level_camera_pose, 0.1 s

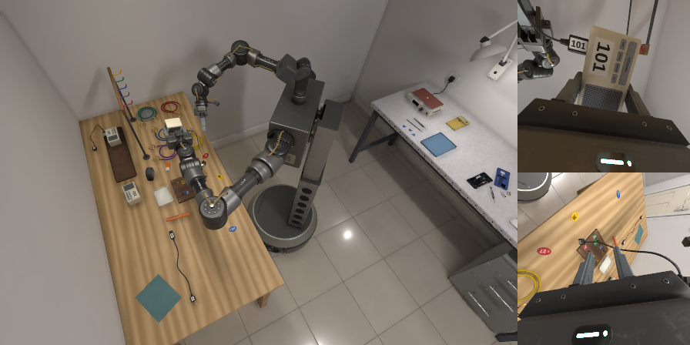R -263 1162 1057, 9 68 -73, 11 -74 -67, 35. L -373 1001 909, -47 13 88, -88 -20 -44, 70. Base. Camera 1450, 3 83 55, 100 -3 0
R434791514509568427511426433035 L407750477453513588412480456070 B500500500

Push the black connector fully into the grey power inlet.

R434790514509568427510426433035 L406744466452518586415467459060
